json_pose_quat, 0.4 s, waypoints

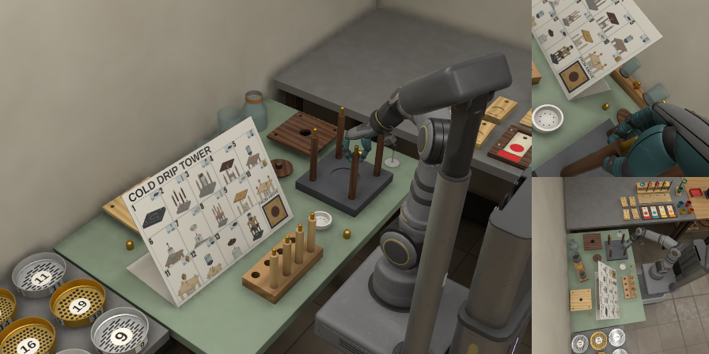R 325 -209 170, -1 1 -100, 97 24 -1, 11, tips 11 27 104, 21 51 105, 4 52 104. Base. Camera -352 1017 1237, 48 -61 -63, -79 -62 -1
{"arm": {"position": [0.325, -0.209, 0.170], "rotation": [0.007, -0.616, -0.788, 0.001], "gripper": 0.011, "thumb": [0.011, 0.027, 0.104], "index": [0.021, 0.051, 0.105], "middle": [0.004, 0.052, 0.104]}, "base": [0.000, 0.000, 0.000]}

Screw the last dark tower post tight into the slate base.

{"arm": {"position": [0.326, -0.209, 0.171], "rotation": [0.002, -0.901, -0.433, 0.000], "gripper": 0.000, "thumb": [0.016, 0.039, 0.100], "index": [0.019, 0.045, 0.103], "middle": [0.005, 0.045, 0.102]}}
